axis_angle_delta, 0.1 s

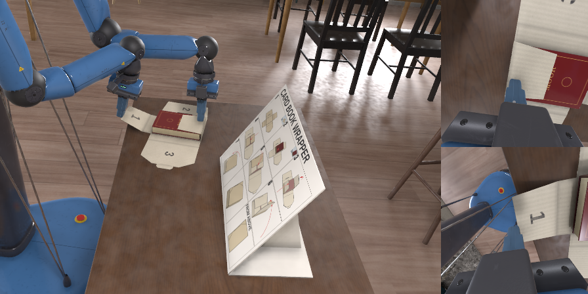R 284 97 43, -18 1 -98, 98 -3 -18, 0. L 537 136 43, 3 -16 -99, -100 3 -4, 0. Base. Camera 631 -1012 749, -1 82 -58, 99 9 11

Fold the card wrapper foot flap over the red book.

right position: 1.2 0.1 1.4; rotation: 0.26 -0.92 -0.30 0.5
left position: 0.0 0.0 -0.7; rotation: -0.48 0.88 0.00 0.5; gripper: 0.0
base: 0.0 0.0 0.0
